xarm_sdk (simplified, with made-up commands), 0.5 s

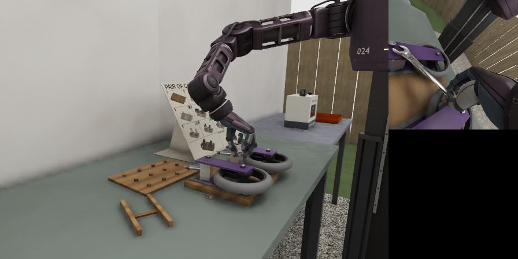R 432 -126 97, -3 1 -100, -90 43 3, 13, tips 13 26 104, 20 51 105, 6 51 105, -9 36 47, -18 35 42. Base. Camera 836 448 307, -41 -89 -21, -91 42 1
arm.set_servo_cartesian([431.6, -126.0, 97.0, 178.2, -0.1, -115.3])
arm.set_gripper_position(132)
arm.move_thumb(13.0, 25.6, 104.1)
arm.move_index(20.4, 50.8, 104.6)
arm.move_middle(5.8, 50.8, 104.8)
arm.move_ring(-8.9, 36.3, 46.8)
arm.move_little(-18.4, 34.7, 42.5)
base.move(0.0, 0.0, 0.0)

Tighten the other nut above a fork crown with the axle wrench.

arm.set_servo_cartesian([430.1, -128.5, 97.3, 178.2, -0.1, -115.4])
arm.set_gripper_position(6)
arm.move_thumb(14.6, 42.3, 98.3)
arm.move_index(19.0, 43.4, 101.8)
arm.move_middle(5.1, 42.2, 101.0)
arm.move_ring(-9.1, 36.5, 46.7)
arm.move_little(-18.1, 34.7, 42.5)
base.move(0.1, 0.1, 0.0)
